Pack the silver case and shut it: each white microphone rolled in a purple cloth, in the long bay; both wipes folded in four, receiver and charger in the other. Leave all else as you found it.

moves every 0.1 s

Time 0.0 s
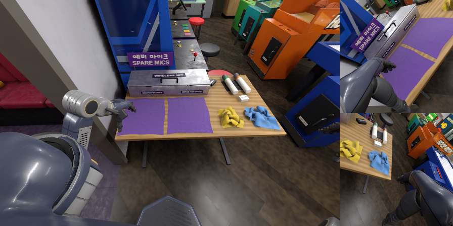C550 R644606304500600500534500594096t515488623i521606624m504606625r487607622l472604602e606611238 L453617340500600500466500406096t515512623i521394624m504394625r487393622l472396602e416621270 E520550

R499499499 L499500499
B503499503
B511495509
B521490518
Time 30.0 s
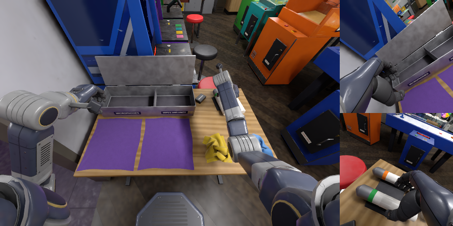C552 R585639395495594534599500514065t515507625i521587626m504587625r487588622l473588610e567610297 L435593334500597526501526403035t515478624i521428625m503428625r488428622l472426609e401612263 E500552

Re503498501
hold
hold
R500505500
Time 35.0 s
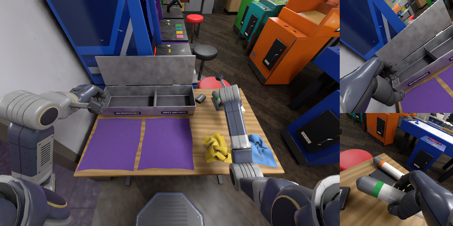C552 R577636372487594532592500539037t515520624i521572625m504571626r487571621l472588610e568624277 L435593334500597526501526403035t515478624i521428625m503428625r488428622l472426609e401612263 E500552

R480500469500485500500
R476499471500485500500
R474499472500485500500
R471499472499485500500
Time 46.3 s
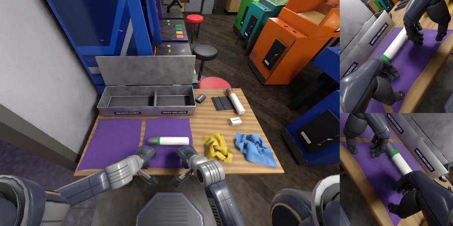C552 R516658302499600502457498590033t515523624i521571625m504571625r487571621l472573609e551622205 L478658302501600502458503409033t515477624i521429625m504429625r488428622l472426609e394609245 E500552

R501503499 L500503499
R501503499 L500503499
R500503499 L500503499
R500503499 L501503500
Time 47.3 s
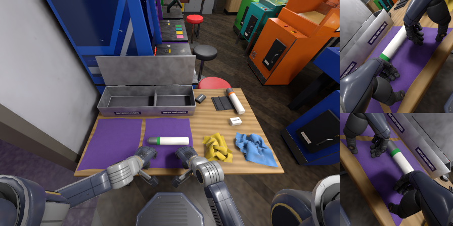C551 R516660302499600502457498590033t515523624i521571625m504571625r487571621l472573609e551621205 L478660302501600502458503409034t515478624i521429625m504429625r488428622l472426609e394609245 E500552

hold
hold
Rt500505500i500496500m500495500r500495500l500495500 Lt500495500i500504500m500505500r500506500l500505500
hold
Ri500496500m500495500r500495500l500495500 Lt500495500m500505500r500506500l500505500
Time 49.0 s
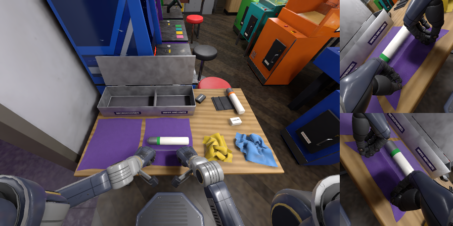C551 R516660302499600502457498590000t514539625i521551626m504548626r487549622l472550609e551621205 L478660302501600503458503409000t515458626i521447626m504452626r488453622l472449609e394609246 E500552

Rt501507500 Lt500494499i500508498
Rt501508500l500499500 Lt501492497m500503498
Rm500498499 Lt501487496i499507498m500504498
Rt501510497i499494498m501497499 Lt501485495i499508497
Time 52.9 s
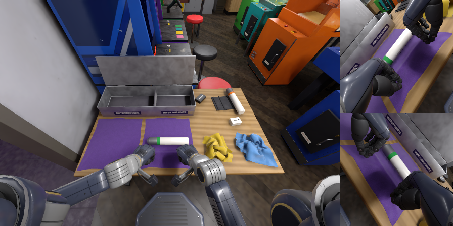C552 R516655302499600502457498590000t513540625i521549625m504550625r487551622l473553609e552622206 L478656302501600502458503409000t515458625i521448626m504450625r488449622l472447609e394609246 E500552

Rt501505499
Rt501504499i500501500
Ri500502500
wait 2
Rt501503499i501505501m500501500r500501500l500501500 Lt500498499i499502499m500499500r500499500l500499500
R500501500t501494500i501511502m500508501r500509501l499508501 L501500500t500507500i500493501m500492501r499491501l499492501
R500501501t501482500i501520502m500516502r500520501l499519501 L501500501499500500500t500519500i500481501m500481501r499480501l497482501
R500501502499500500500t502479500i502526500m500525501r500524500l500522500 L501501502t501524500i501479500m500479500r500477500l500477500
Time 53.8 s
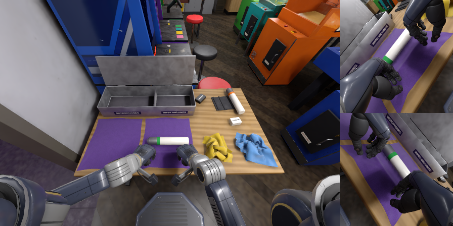C552 R516656302499600502457498590017t514530625i522562628m504562626r487565623l471566611e552622206 L478656302501600502458502409017t515469625i522436627m504438626r487435623l471434610e394609246 E500552

R500501502t501481499i500519499m500518499r501515499l501517499 L501501502499500501500t500520499i500482499m500481499r501485499l501485500
R500501502i499512498m500511499r500509499l501509499 L501501501t500511500r501491499l501490499
R500501502499500500500l500504499 L501501501t500504500i499496499l501496499
R500501501t500499500i499501499m500502500r500502500 L501501502
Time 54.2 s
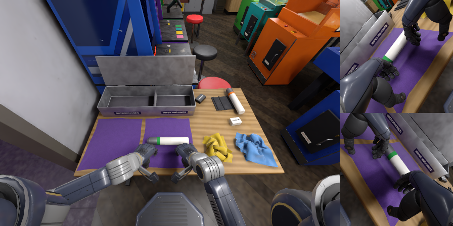C552 R516656303499600500457499590046t515516624i521578625m504577626r487578622l472579609e552624209 L479656303501600501458501409046t515484624i521423625m504423625r488423621l472421609e395610247 E500552

R500501501l500501500 L501501502499500501500
R500501501499500499500 L501501502
R500501502 L501501502499500500500
R500501502
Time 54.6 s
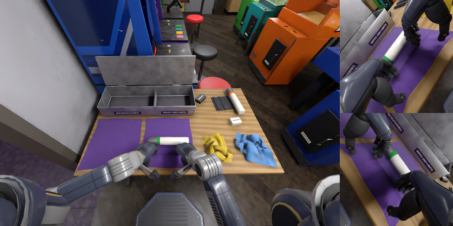C552 R516657304500600499457501590046t515516624i521577625m504577625r488578622l472580609e552625211 L479657304500600499458499409046t515484624i521423625m504423625r488422621l473421609e396611248 E500552

R500501501 L500500501
R500501501499500500500 L500500501500500501500
L501501501
R501500500 L501501500499500500500
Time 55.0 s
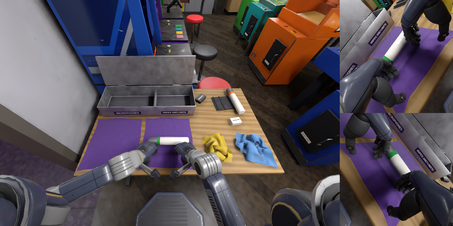C552 R515657305500600498457502590046t515516624i521577625m504577625r488578622l472580609e552625212 L479657305499600499458498409046t515484624i521423625m504423625r488422621l473421609e396611249 E500552

R501500500
hold
hold
R500501499 L500500499
R500502499 L501502500
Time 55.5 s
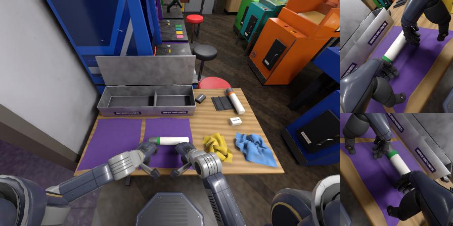C552 R516658305500600498457502590046t515516624i521577625m504577625r488578622l472580609e552626212 L479658305500600498458498409046t515484624i521423625m504423625r488422621l473421609e396611249 E500552

R501504499 L501504500
R501505499 L501505499
R500505499 L500505499
R500504499 L500504499
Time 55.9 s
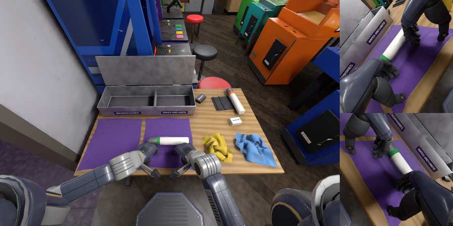C552 R516660305500600498457502590046t515516624i521577625m504577625r488578622l472580609e552625212 L479660305500600498458498409046t515484624i521423625m504423625r488422621l473421609e396611249 E500552

R500503499 L500503499
R500503499 L500503499
Lm500499501
Li500499501
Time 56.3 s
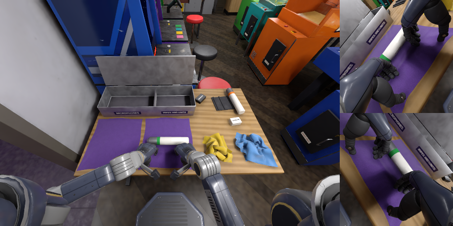C551 R515660305500600499457501590046t515516624i521577625m504577625r488578622l472580609e552625212 L479660305500600499458499409045t515484624i521423625m504423625r488422621l473421609e396611249 E500552

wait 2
R501503499i500501500 L500503499
L500504499i500498500
Ri500501501
Rm501501501 Lm500498501
hold
Li501498500
Ri500502500
Rt500504500i500495500m500496500r500496500l500496500 Lt500495500i500503500m500503500r500504500l500505500
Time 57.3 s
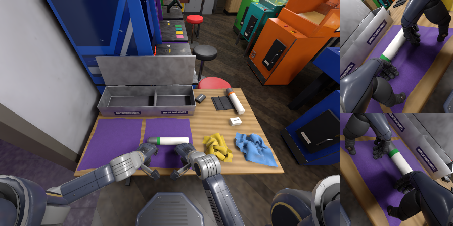C551 R516660306500600499457501590046t515516624i521577626m505577625r488578622l472580609e552625212 L479660305500600499458499409046t515484624i521423625m504423625r488422621l473421609e396611249 E500552

Rt500512500i500488500m499488500r500488500l500488500 Lt500488500i500511500m500512500r500512500l500512500
Rt500512500r500488500 Lt500488500i500512500
Rt500502500i500496499m500499500r500494500l500494500 Lt500498500i500501500m501500500r500504500l500503500
R501504497t501506499i500492498m500499499r500494500l500494500 Lt501494498i500503499m500501499r500504500l500503500
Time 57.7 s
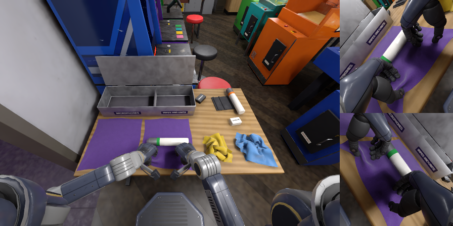C552 R515660306500600500457500590027t515527624i521571626m504567625r488567622l472569609e552625211 L479660305500600499458499409027t515474625i521431626m504432625r488433622l473431609e396611249 E500552

Rt501510498i500490498m500497499r500495500l500495500 Lt501489497i499506498m500503499r500504500l500504500
Lt501490498i499507499
hold
Rt500503499i499493499m500498500r500498500l500498500
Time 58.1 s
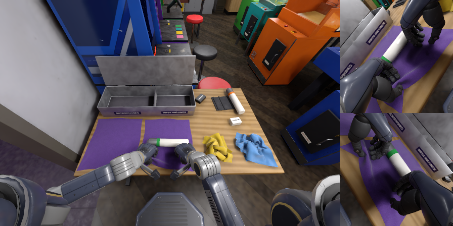C552 R515660305500600499457501590014t516536623i522566625m504564624r488561622l472564609e552625211 L479660305501600499458499409015t516464622i521433625m504435624r488437621l473435609e396611249 E500552

Rr500498500l500498500 Lt500499500r500501500l500501500
Rt499493502i499499500m500500501r500504500l500504500 Lt500499500i500505499m500501500
Ri499499500 Lr500501500l500501500
Lt500498500i500506499m500501500r500501500l500501500
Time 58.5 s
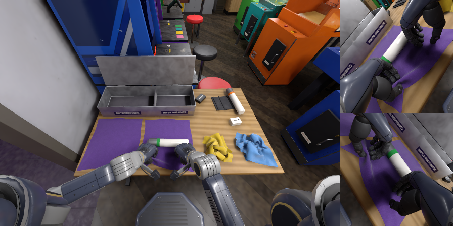C552 R515660305499600499457501590019t515531624i521565626m504564625r488564622l472567609e552625211 L479660305501600499458499409013t516463622i521434625m504436624r488438621l473436609e396611249 E500552

Lm500501500
Rm500501500 Lr500501500l500501500
Ri499498499 Li499505499m500501500r500502500l500501500
Ri499497499 Ll500502500
Lt500501501i499504500
Rt500495500i499502500m500505500r500505500l500504500 Lt500501500
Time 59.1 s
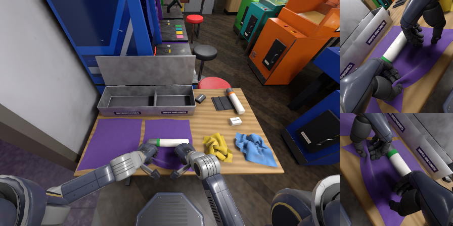C552 R515660305499600499457501590020t515530624i521566625m504564625r488565622l472567609e552625211 L479660305501600499458499409011t516462622i521435625m504437624r488440621l473438609e396611249 E500552

Rt500484500i499511500m501515500r500513500l500512500 Lt500498499i499506499m500501500
Rt500482500i499514500m501517500r500510500l500512500 Lt500496499m500502500r500501500l500501500
Rt500484500i499514500m501515500r500508500
Rt500495500i499510500m500510500r500503500 Li500505499
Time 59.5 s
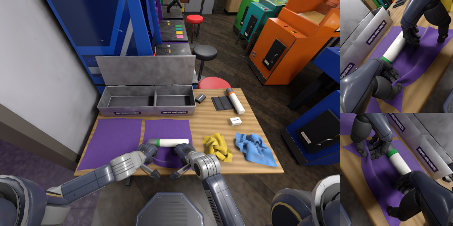C551 R515660305500600499457501590051t515513624i521577625m505580625r487576622l472579609e551625211 L479660305501600499458499409006t516459622i521437625m504439624r488441621l473439609e396611249 E500552

Rt500502500m500505500 Li500505499m500501500r500501500l499501500
Rt500506500i500503500m500504500r500498500l500498500 Lt500499500i500505499m500501500r500502500
Rt500509499i500497500m499499500 Lm500502500l500501500
Rt501512499i500493500m499496501 Li499505499l500501500
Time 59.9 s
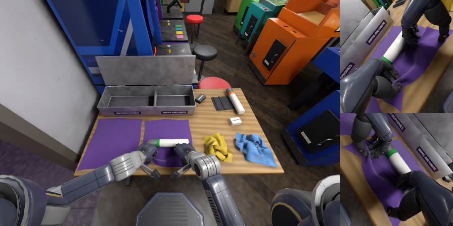C551 R515660305500600499457501590052t515516624i521582625m504584624r487576622l472578609e552625211 L479660305500600499458499409004t516458622i521439625m504440624r488443621l472440609e396611249 E500552

Rt501511499i500492500 Lt500499499l500501500
Rm500496500 Lm500501500r500501500l500501500
Rt500504500i500494500m500496500r500498500l500497500 Lt500499500i500504499l500501500
Rt500501500r500496500l500496500
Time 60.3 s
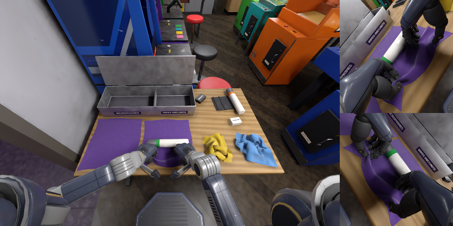C552 R515660305500600499457501590036t516527623i521577625m504579625r487575622l472577609e552625211 L479660305500600499458499409001t516457621i521440625m504441624r488444621l473441609e396611249 E500552

Rt499499500i500496500
Rm500498501r500497500l500497500 Lt500499500i500504499l500501500
Rt499497501 Lm500501500r500501500
Ri499498500m500499500 Lt500499500i499505499
Ri499498500r500499500
Rt500499500m500499500l500499500 Lt500499500m500501500l500501500
Rr500499500 Lr500501500
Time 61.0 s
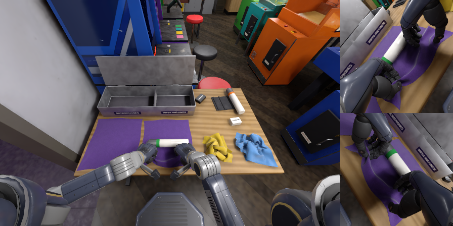C552 R515660305500600499457501590037t515524624i521575625m504576625r488570622l472572609e552625211 L479660305500600499458499409000t516456622i521441625m504443624r488445621l473443609e396611249 E500552

Lt500498500i500505499
R502504497 Lm500501500l500501500
R502504496500500499500t500499500 Lt500498499
R502504495 Li500506499m500502500r500501500l500501500
R502504495500501500500 Lt500497499l500501500
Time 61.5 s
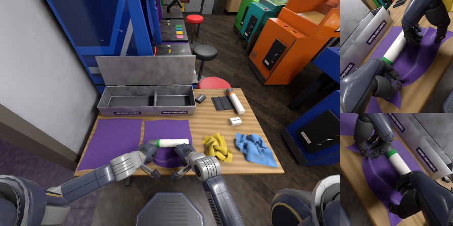C552 R515660305500600500457500590037t515524624i521576626m504576625r488570622l472572609e552624210 L479660305501600499458499409000t516455622i521442625m504444624r488446621l473444609e396611249 E500552

hold
Lr499501500l500501500
R502504498499500499500 Li499506498m500501500r499502500l500501500
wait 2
Lt500496499l500501500
Rt501500500
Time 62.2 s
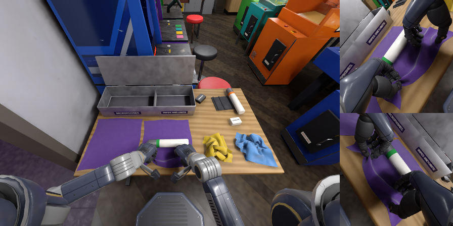C552 R515660304499600501457499590036t514525624i521575626m504576625r488570622l472572609e552624209 L479660305501600499458499409000t516455622i521442626m504444625r487448621l473446609e396611249 E500552

Rt501504500i500495500m500498500
Rt501508499i500492499m500497500 Li499507498m500502500
hold
Rt501507499i499492499m500497500r500498500l500498500 Lm500502499
Rt500505499i499493499r500497500l500497500 Lr500501500l500501500
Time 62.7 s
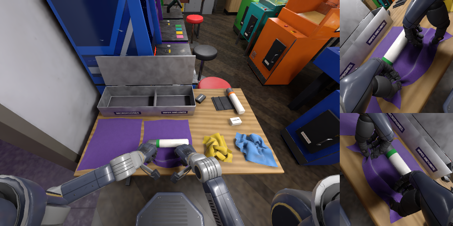C552 R515660304499600501457499590024t516532623i522570625m504573625r488569622l472571609e551624209 L479660305501600499458499409000t516455622i521442626m504445625r487448621l473447609e396611249 E500552

Rm500497499r500497500
Rt500503499i499494499r500497500l501497500
Rm500497500
hold
Rt500501500l500499500
Rt500501500i500495499r500499500
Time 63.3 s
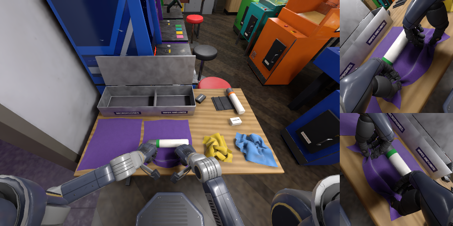C552 R515660304499600501457499590016t516537622i521567625m504569625r488565622l473567609e552624209 L479660305501600499458499409000t516455622i521442626m504445625r487449621l473447609e396611249 E500552

Rt500504499i500494499m500499500 Lt501493497i500509497m500502499
R502503498t501512496i499489498m500496499r500499500l500499500 L498503499t502485493i499513495m500504498
R502502498t501515495i499488497m500495499r500499500 L498502499t502482491i499515494m500505497
Ri499489497m500495499r500498500l500498500 Lm500505498
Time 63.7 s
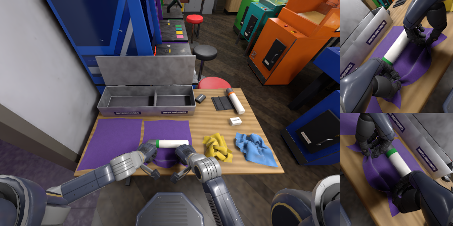C552 R515661304500600500457500590000t517547619i521560624m504565624r488564622l473566609e551624209 L479660305500600498458499409000t516454622i521442626m504446624r487449621l473447609e396611249 E500552

Rt501508497i500492498m500496499r500497500l500497500
Ri500491498m500497500r500497500l500497500
Rt501508497m500497500r500497500l500497500
Rt501509497i499490497m500497500l500497500
Rt501509496i499489496m500497499r500498500
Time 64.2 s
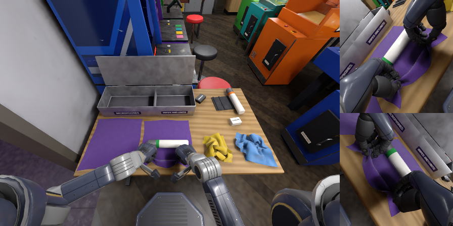C552 R515661304500600500457500590000t517548619i521560624m504560623r488560622l473562609e551624209 L479660305500600498458499409000t516454622i521442626m504446624r487449621l473447609e396611249 E500552

Rt501510496m500497499r500498500l500498500
Ri499488496r500498500l500498500
hold
Rt501510495r500499500
Ri499487496m500498500r500499500
hold
Rr500499500l500499500
Rt502511495m500497499r500499500
Rt502512495i499487495r500499500l500499500
hold
Ri499486495r500499500l500499500
Rm501497499
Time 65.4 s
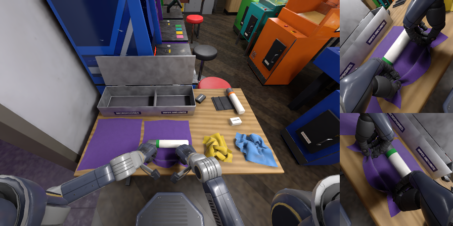C551 R515660304499600500457499590000t516549620i521560625m504557623r488555622l472557609e551624209 L479660305500600498458499409000t516454622i521442626m504446624r487449621l473447609e396611249 E500552

Rt502512494
Rr500499500
hold
hold
hold
hold
Rl500499500
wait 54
R501500500 L499500499
R501498501499500499500 L499497499
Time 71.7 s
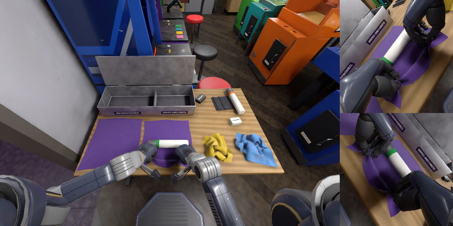C552 R515660304500600500457500590000t515549620i521560625m505557624r488555622l472556609e552624209 L479660305500600498458498409000t516454622i521442626m504446624r487449621l473447609e396611249 E500552

R501494503499500499500 L499493501499500501500
R501490504498500499500 L499490501t502483492e503502501
R501488504 L500489502499500501500
R501488504498500499500 L500488503499500501500
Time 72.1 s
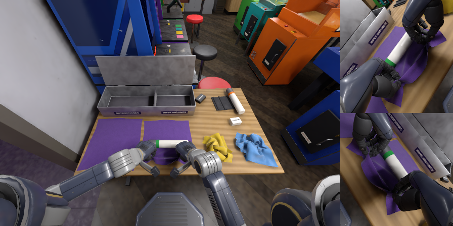C552 R516656306501600497457503590000t515549620i521560625m505557623r488555622l472556609e552626214 L478656306499600497458496409000t516454622i521442626m504446624r487449621l473447609e397612250 E500552

R501489504498500499500 L500489504498500501500
R501490505498500499500 L500490505498500501500
R501490505497500499500 L500490505498500501500
R501490506497500499500i500485495 L500491506497500502500
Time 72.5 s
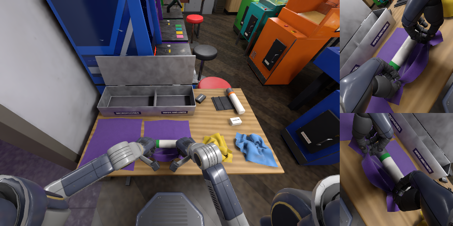C552 R516652308503600493457507590000t515549620i521560625m505557623r488555622l472556609e553629222 L478651308497600493459492409000t516454622i521442626m504446624r487449621l473447609e399613252 E500552

R501491507497500499500 L500492507497500502500
R501493508497500498500 L500493508497500502500
R501494509496500498500t503513495 L499494509497500502500
R501494509496500499500m500497499r500499500 L499495510496500501500
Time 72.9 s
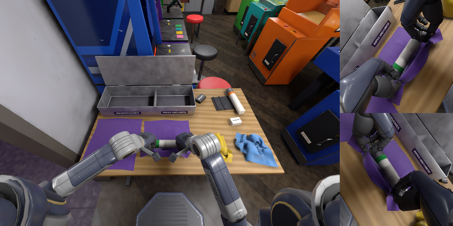C552 R516649312506599488458513590000t515550620i522558625m505557623r488555622l472556609e555632233 L478649312494599488459487410000t516454622i521442626m504446624r487449621l473447609e403616257 E500552

R501495510497500499500 L499496511496500501500
R501497511497500498500t503513494i498486495l500499500 L500497510497500502500
R501498511496500498500m500496499r500499500l500498500 L500498510497500502500
R500498511496500498500i498485494 L500498511497500502500e508502513
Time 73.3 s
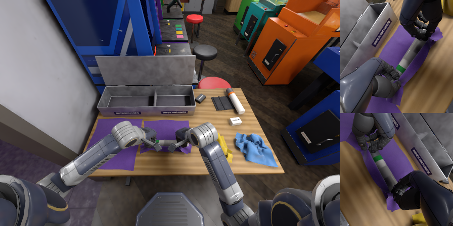C552 R517647317508598483458519589000t514551620i522558626m504556624r488553622l472555609e557633245 L477647317492598482459480411000t516454622i521442626m504446624r487449621l473447609e406617263 E500552

R500498511497500499500r500499500 L500498511497500502500
R501499510497500499500r500499500 L500499511497500501500
R501499510497500498500 L500500510497500501500
R500499511497500498500 L500499510497500502500
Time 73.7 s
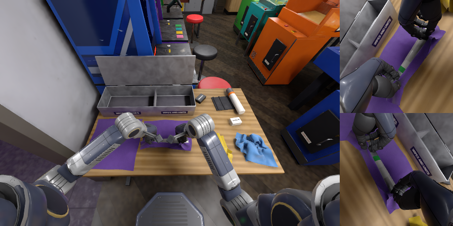C552 R517647321511597478458525588000t514551620i522557626m504556624r488552622l472554609e558632254 L477647322490597477459475412000t516454622i521442626m504446624r487449621l473447609e409616269 E500552

R500500512497500499500 L500499511497500502500
R500500512497500499500 L500500511497500501500
R500500511497500498500 L500500511497500501500
R500500510497500498500 L500500511498500502500
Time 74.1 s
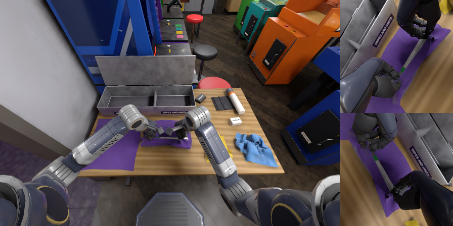C552 R517647327513595473459530586000t514551620i522557625m504556624r488552622l472554609e559630263 L477647327488595472460470414000t516454622i521442626m504446624r487449621l473447609e410614276 E500552

R500501510497500499500 L501501511498500502500
R501501511497500499500e504494517 L500501511497500501500
R501501511497500499500 L500501510497500501500
R501502511497500499500 L500502510497500502500
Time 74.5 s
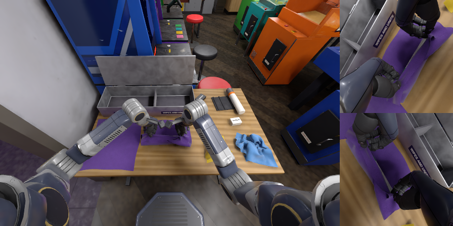C552 R517648331515594468460535584000t513551620i522557625m504556624r488552622l472554609e560628270 L477648331485594468461465415000t516454622i521442626m504446624r487449621l473447609e412611281 E500552

R500503510498500498500 L500503510497500502500
R500502510498500498500 L500503510498500501500
R500503509498500499500 L500502509498499501500
R500503507498500499500 L500503507498500501500
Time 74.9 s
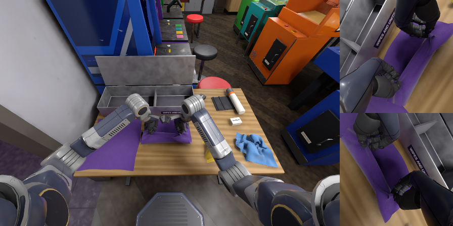C552 R517649336517592465460539583000t513551620i522557625m504556624r488552622l472554609e560626276 L477649336484592464462461416000t516454622i521442626m504446624r487449621l473447609e414609286 E500552

R500503505498500499500 L500503505
R501502503 L500502503499500500500
hold
hold
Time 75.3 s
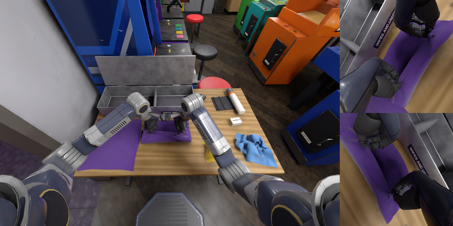C552 R517650337517591463461541582000t513551620i522557625m504556624r488552622l472554609e560625278 L477650337484591463462459417000t516454622i521442626m504446624r487449621l473447609e415609287 E500552

hold
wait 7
R500500500500500502500 L500500500500500499500
R501501501500500504500 L500501501501500497500
R502502502500500506500 L499501501501500495500
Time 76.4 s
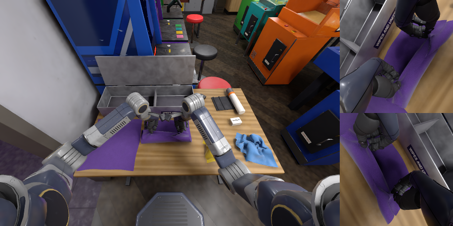C552 R517650337515592463459540582000t513551620i522557625m504556624r488552622l472554609e560625277 L477650338486592463461461417000t516454622i521442626m504446624r487449621l473447609e414609287 E500552

R502502503501501507500 L499501502500500493500
R501502503501501507500 L499502502500499492500
R501501503501500508500 L498502502501499492500
R501501502500500507500 L499501502501500493500
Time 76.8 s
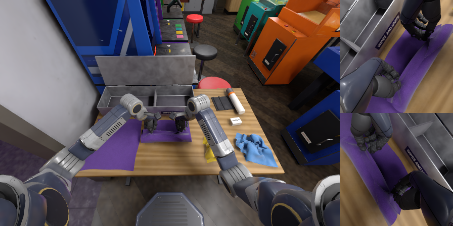C552 R517651339506593464457535583000t513551620i522557625m504556624r488552622l472554609e561626274 L477651339495593463458465416000t516454622i521442626m504446624r487449621l473447609e413612282 E500552

R502501502500501506500 L500501501501500494500
R502501501501500505500 L499501501501500495500
R501501500501500503500 L500501500500500496500
R501500500500500502500
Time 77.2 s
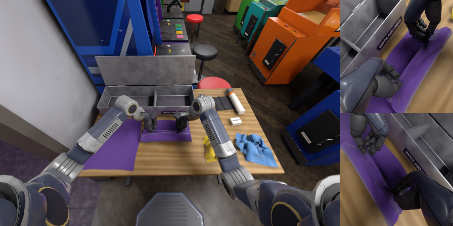C552 R517652340497593464454530583000t513551620i522556625m504556624r488552622l472554609e561627273 L477652340503593464455470416000t516454622i521442626m504446624r487449621l473447609e413614279 E500552

hold
R500500499500500500500
hold
hold
